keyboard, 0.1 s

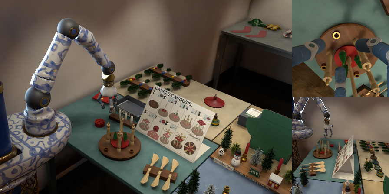R -122 1002 1544, 4 100 2, 98 -4 -17, 48, tips 0 -32 147, 28 16 147, -28 16 146. Base. Camera 1937, 4 51 86, 100 -9 0

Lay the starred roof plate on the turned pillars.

B 13 -1 0.0
